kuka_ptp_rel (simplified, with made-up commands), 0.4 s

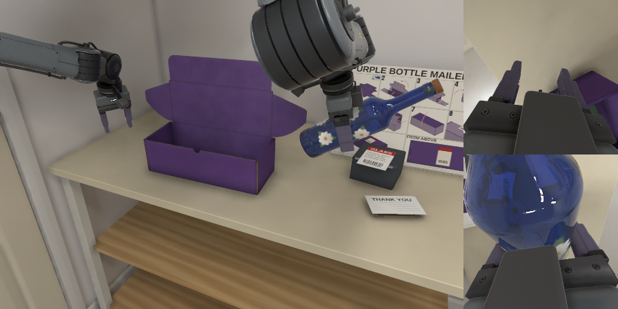R joints -40 25 14 121 -36 -66 123, 254 -409 206, 23 -22 -95, -96 -20 -19, 78. L joints -36 17 -19 113 30 -65 49, 225 274 132, 18 18 -97, 79 -61 3, 60. Torso joints 762. Base. Camera -533 -510 567, 78 40 -47, 44 -90 -3

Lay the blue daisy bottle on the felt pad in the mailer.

R: PTP_REL {A1 6.07, A2 -13.07, A3 -3.53, A4 0.80, A5 -8.45, A6 -8.75, A7 2.75}
R: GRIP(68.1)
L: PTP_REL {A1 -0.05, A2 0.00, A3 0.13, A4 0.01, A5 -0.12, A6 0.02, A7 0.01}
